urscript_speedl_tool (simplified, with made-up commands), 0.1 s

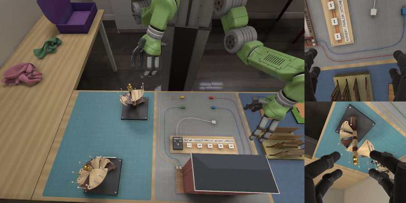R -58 471 461, -37 89 -25, 55 -1 -84, 50, tips 18 -33 146, 18 33 147, -18 33 146, -18 -33 147. L 404 595 270, -18 98 -9, 22 13 97, 126, tips 18 74 147, 18 -74 147, -18 -74 147, -18 74 147. Base. Camera 734, -2 84 54, 100 3 0

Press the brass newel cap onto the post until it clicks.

right: speedl(in_tool([0.018, -0.005, -0.002, 0.02, -0.02, -0.01]), a=5)
right: rq_move(153)
right: set_thumb([0.000, 0.000, 0.000])
right: set_index([0.000, 0.000, 0.000])
right: set_middle([0.000, 0.000, 0.000])
right: set_ring([0.000, 0.000, 0.000])
left: speedl(in_tool([0.000, 0.000, 0.000, 0.00, 0.00, 0.00]), a=5)
left: rq_move(0)
left: set_thumb([0.000, 0.000, 0.000])
left: set_index([0.000, 0.000, 0.000])
left: set_middle([0.000, 0.000, 0.000])
left: set_ring([0.000, 0.000, 0.000])
set_base([0.000, 0.000, 0.00])
